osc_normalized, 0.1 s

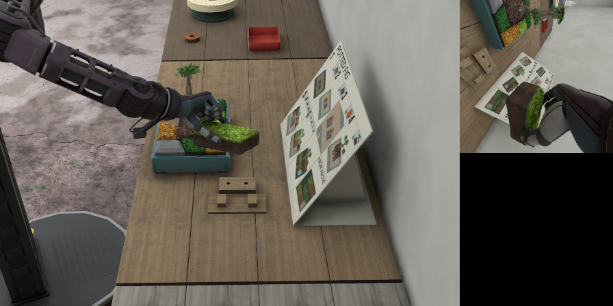R 390 -591 262, 60 -57 -56, 68 73 -1, 29, tips 13 10 105, 13 65 105, 5 38 53, -8 36 47, -19 35 42. Base. Camera 24 -1545 957, 30 75 -59, 92 -39 -2

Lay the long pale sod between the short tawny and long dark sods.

[-0.001, -0.002, -0.001, 0.000, 0.000, 0.000, 0.66, 0.000, 0.000, 0.000, 0.000, 0.000, 0.000, 0.000, 0.000, 0.000, 0.000, 0.000, 0.000, 0.000, 0.000, 0.000, 0.008, 0.196, -0.032]
